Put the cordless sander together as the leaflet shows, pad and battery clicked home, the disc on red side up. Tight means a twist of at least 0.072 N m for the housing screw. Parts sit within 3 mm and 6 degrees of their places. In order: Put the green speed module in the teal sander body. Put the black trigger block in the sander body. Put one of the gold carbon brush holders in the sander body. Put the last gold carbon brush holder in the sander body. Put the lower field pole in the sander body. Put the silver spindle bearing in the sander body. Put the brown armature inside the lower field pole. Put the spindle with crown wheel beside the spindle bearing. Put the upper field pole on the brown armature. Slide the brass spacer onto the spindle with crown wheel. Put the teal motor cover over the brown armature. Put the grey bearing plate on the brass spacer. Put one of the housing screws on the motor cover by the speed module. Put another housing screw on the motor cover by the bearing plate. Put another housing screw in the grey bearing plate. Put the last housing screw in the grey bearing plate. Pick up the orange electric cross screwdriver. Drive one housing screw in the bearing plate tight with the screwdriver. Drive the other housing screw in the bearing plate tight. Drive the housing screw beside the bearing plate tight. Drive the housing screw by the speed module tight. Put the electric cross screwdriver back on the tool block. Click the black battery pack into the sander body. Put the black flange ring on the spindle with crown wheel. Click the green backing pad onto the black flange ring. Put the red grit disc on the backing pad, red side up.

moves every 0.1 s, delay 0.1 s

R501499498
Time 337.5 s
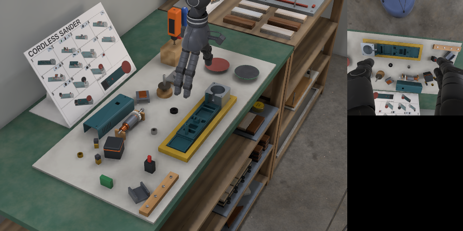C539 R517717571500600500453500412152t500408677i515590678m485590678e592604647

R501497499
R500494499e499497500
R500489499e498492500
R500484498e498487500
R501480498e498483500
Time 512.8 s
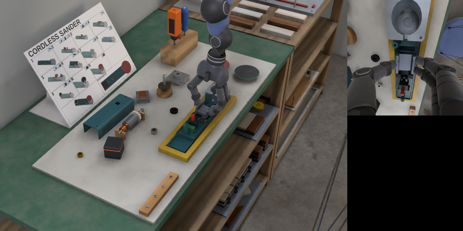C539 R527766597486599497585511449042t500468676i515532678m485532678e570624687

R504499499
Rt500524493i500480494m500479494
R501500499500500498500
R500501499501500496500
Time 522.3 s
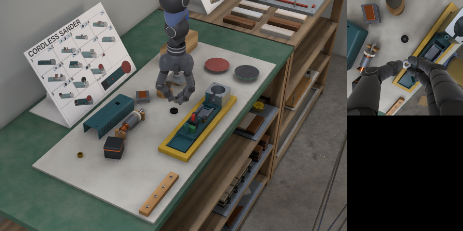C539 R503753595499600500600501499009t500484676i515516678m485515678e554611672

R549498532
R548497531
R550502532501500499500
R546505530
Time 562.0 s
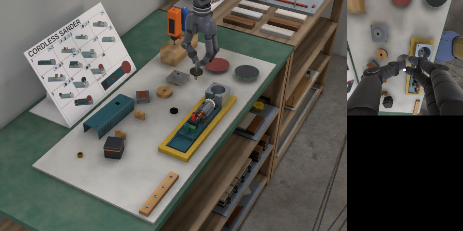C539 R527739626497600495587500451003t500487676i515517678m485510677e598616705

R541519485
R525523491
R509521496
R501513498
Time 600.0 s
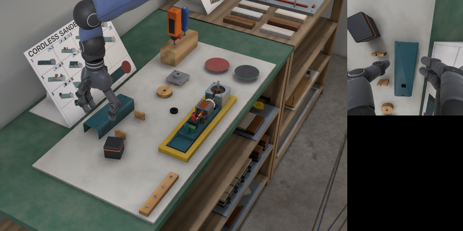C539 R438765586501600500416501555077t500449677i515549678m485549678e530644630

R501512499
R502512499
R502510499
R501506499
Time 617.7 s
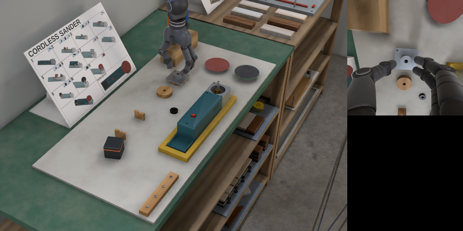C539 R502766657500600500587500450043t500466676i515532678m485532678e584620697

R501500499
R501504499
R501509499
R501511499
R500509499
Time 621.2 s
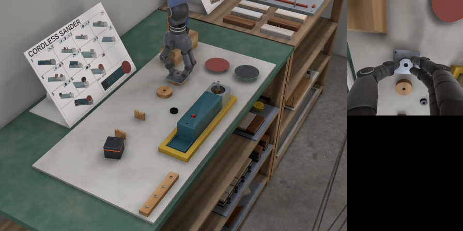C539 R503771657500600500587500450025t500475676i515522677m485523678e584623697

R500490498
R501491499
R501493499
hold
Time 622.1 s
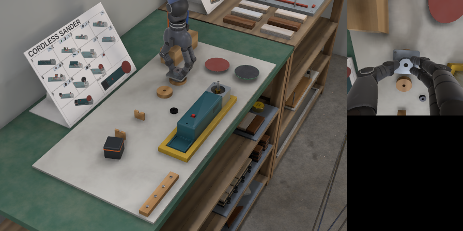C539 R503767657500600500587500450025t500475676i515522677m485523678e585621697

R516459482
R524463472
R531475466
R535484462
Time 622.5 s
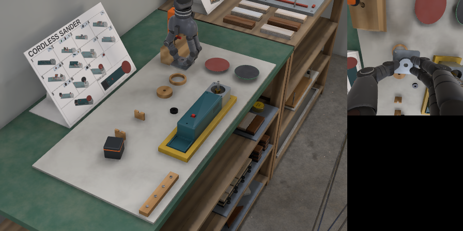C539 R510751649499600500587501450025t500475676i515522677m485523678e591613701

R536490460e504498502
R537494460e502499501
R537494459e500501500
R537494459e498503499
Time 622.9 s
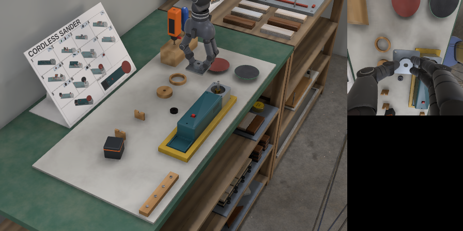C539 R523747635499600500587501450025t500475676i515522677m485523678e592612702

R536494461e496503498
R527499472e496504498
R516502483
R507502492
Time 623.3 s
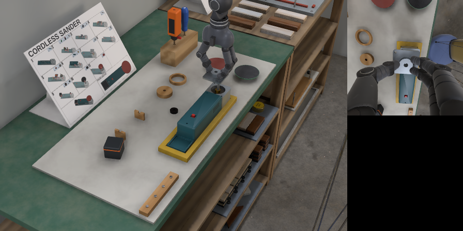C539 R537746621499600501587501450025t500475676i515522677m485523678e590613701

hold
hold
hold
hold
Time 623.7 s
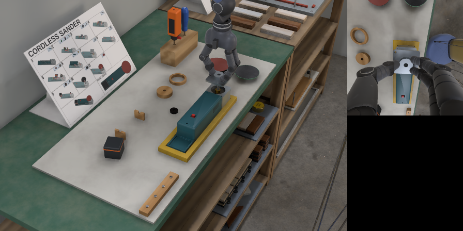C539 R538747619500600500587500450025t500475676i515522677m485523678e590613701

R500499499
R500501499
R501502499
R501502498
R501501498
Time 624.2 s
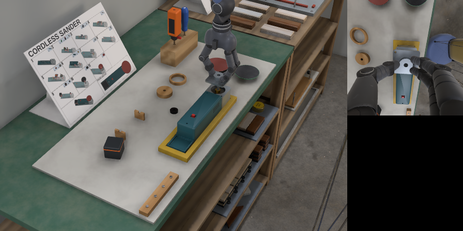C539 R538748619500600500587500450025t500475676i515522677m485523678e590614700

R501501499
R501500499
R501500499
R501500498
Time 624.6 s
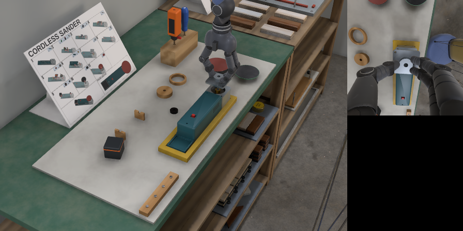C539 R538749619500600500587500450025t500475676i515522677m485523678e589615700

R501501499
R500502499
R500504499
R501505498
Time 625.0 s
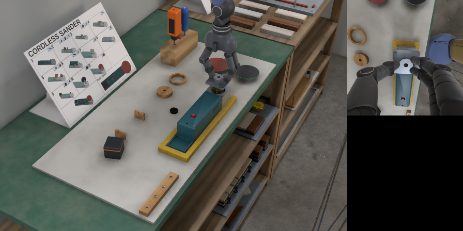C539 R538750619500600500587500450025t500475676i515522677m485523678e589616700

R502505499
R501504499
R501504499
R501504499
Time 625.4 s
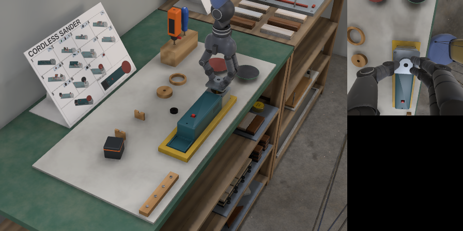C539 R538753619500600500587500450025t500475676i515522677m485523678e589617700

R501504499
R501504499
R501504498
R501503498
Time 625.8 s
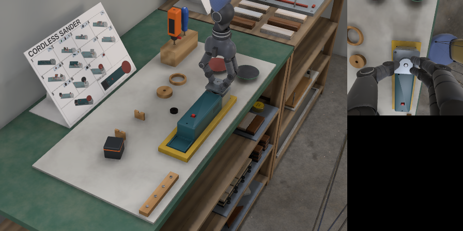C539 R538755619500600500587500450025t500475676i515522677m485523678e589618700

R501501499
R501500499
R501500499
R501501498
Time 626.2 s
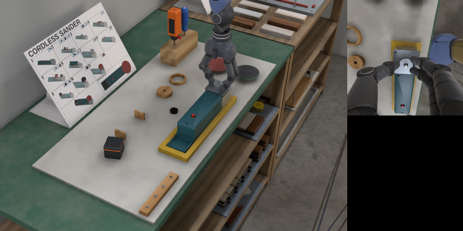C539 R538757619500600500587500450025t500475676i515522677m485523678e588619700

R501501499
R501501499
R501500499
R501500498
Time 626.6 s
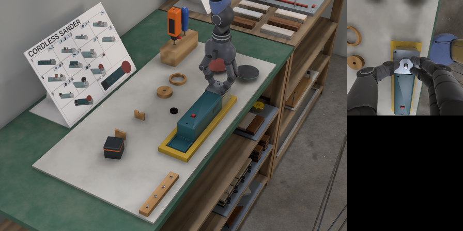C539 R538758619500600500587500450025t500475676i515522677m485523678e588620700

R501501498e499499499
R501501499
R501498499
hold
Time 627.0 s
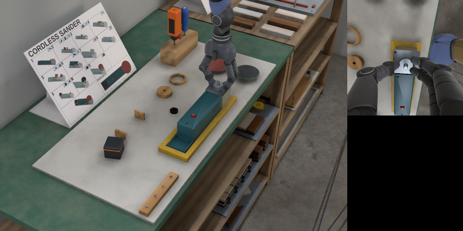C539 R538758619500600500587500450025t500475676i515522677m485523678e587619699

hold
hold
hold
hold
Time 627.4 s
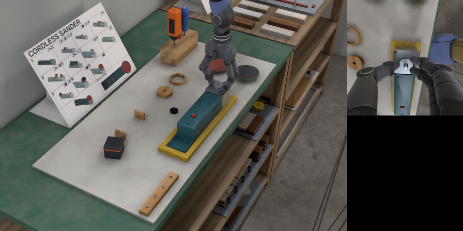C539 R539758619500600500587500450025t500475676i515522677m485523678e588619699

R501496499
R501493499
R501491498
R501491498
R500491499
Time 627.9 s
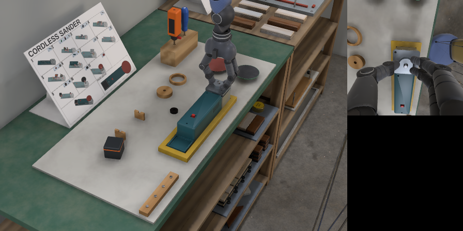C539 R539756619500600500587500450025t500475676i515522677m485523678e588618700

R500491499
R501492499
R501492499
R501491499
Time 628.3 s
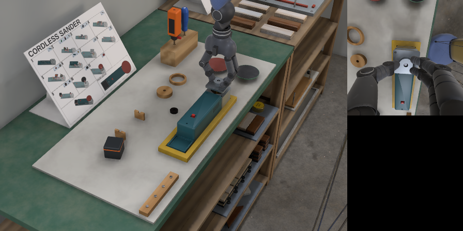C539 R539753619500600500587500450025t500475676i515522677m485523678e589617700

R501491498
R501492498
R500492498
R500491499
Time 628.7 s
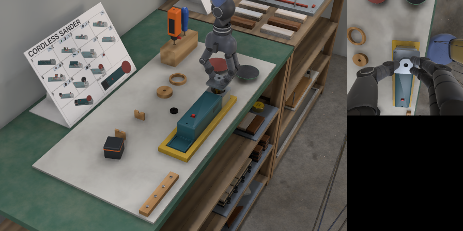C539 R539751619500600500587500450025t500475676i515522677m485523678e589616700

R501491499
R501494499
hold
hold
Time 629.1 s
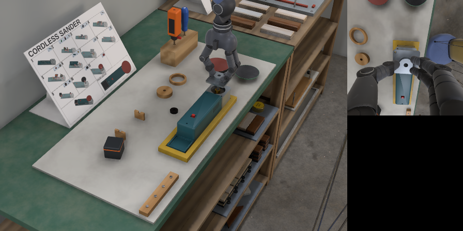C539 R539748619500600500587500450025t500475676i515522677m485523678e590614701

hold
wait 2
R501500498
R500501498499500500500
R500501499
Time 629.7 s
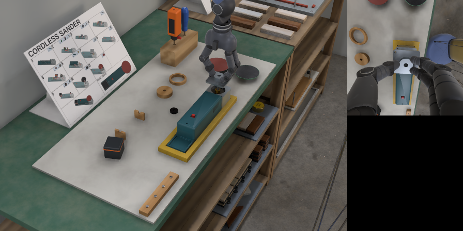C539 R538749619500600500587500450025t500475676i515522677m485523678e590615701

R501500499
R501501498
R501501498
R501501499
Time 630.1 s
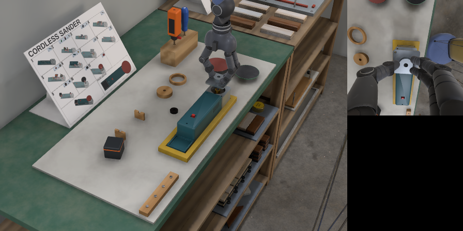C539 R538750619500600499587500450025t500475676i515522677m485523678e590615701

R501501499
R501503499
R501504498
R501504498
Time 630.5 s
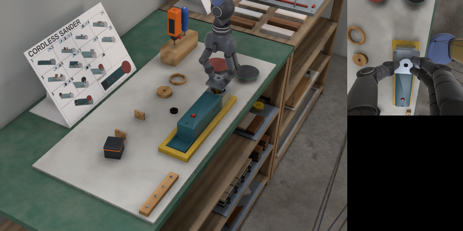C539 R538751619500600499587500450025t500475676i515522677m485523678e590616701

R501504499
R501504499
R501504499
R501504499
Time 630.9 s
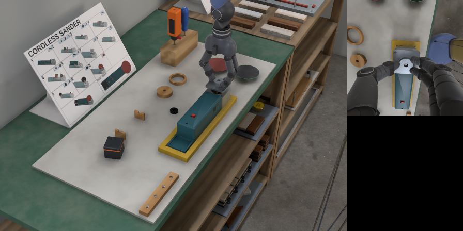C539 R538754619500600499587500450025t500475676i515522677m485523678e590618700

R501504499
R501504499
R501504499
hold
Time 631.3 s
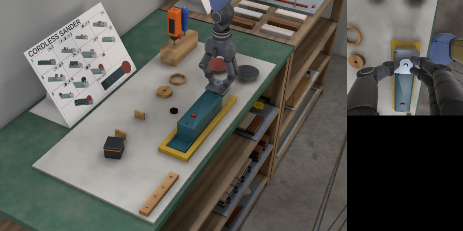C539 R538756619500600499587500450025t500475676i515522677m485523678e589619700

R501501498
R501501498
R501501499
R501500499
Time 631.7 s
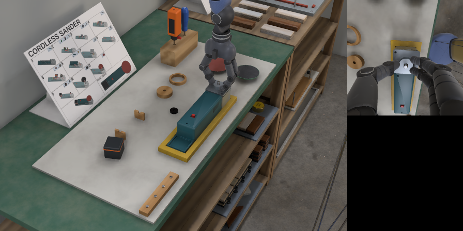C539 R539758619500600499587499450025t500475676i515522677m485523678e589620700

R501500499
R501500499
R500501499
R500501498
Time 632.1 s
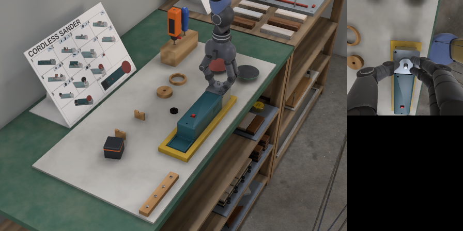C539 R539758619500600499587499450025t500475676i515522677m485523678e589620700

R501500498
R501500499
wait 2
R501498499
hold
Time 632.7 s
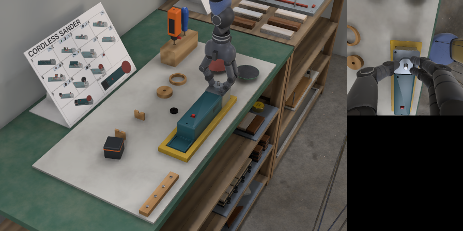C539 R539759619500600499587500450025t500475676i515522677m485523678e589621700

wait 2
Rt500509497i500494498m500493498
Rt500502500i500499500m500499500
Rt500499500i500501500m500501500
Rt500497500i500502500m500502500
Rt500497500i500503500m500503500
Rt500497500i500503500m500503500
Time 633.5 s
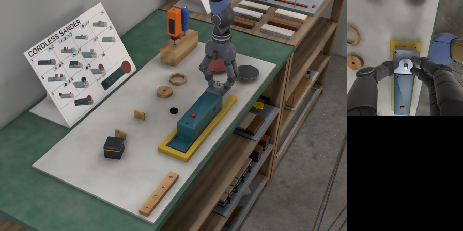C539 R539758619500600499587500450029t500473676i515524678m485525678e589621700

Ri500503500m500504500
Ri500503500
hold
hold
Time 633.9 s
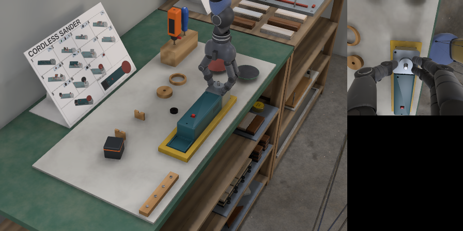C539 R539758619500600499587500450036t500470676i515528678m485529678e589621700

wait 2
R501497499
R501495499
R501490498
R501486498t500499500i500501500
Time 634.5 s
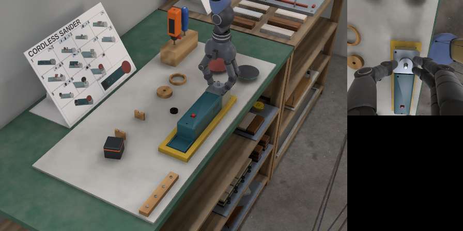C539 R539757619500600499587500450036t500470676i515529678m485529678e590620700

R501489498
R501495499
Rm500501500
hold
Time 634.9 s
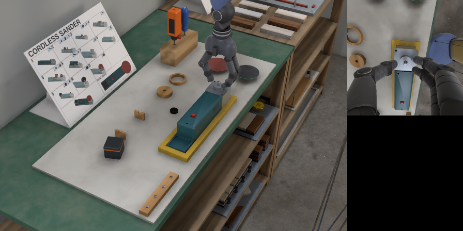C539 R538754619500600499587500450038t500469676i515530678m485529678e590619701

hold
hold
Rt500497501i500503501m500503501
Rt500482505i500518504m500517504
Rt500465506i500536505m500533504
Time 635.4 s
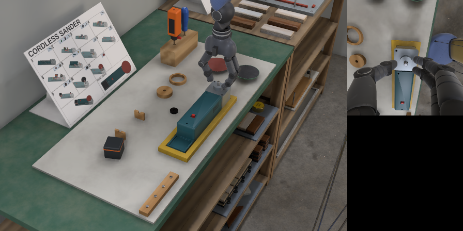C539 R539754619500600499587500450042t500467677i515531678m485532679e590619701

Rt500451501i500551500m500550500
Rt500459496i500539497m500544496
Ri500527495m500528495
Rt500486496
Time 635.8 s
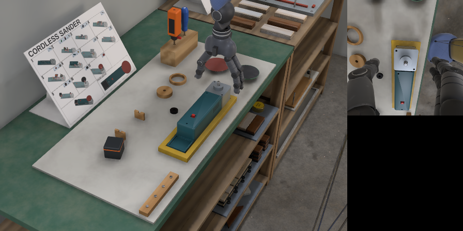C539 R539754619500600499587500450144t500416679i515582681m485584680e590619701

hold
Rt500497498
R498497493t500509500i500492500m500492500
R494494482500502500500t500513500i500488500m500488500
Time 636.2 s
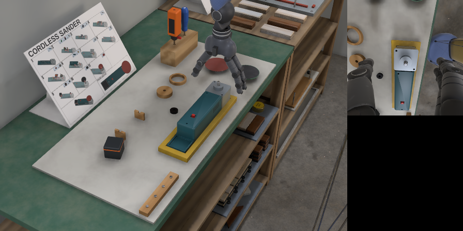C539 R538754618500600499587500450152t500410677i515588679m485588679e589619700

R488494468501505500500t500512499i500490499m500489499
R482495455501507500500t500509499i500491499m500490499e459502475
R479497447500508500500t500507500i500490500m500489500e453503467
R479498445500510500500t500506500i500489500m500488500e454504465
